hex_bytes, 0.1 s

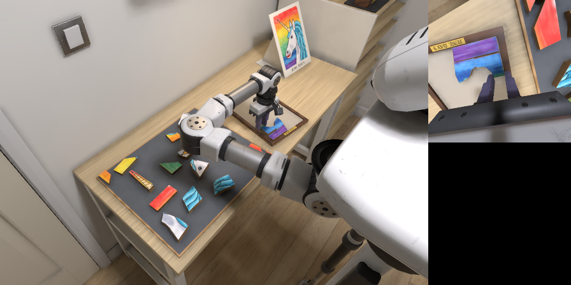R 187 804 820, 0 100 -1, -77 0 -64, 24. Base. Camera 842, 0 74 67, 100 0 0

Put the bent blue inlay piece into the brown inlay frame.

8027FB816800800800FFF800800800
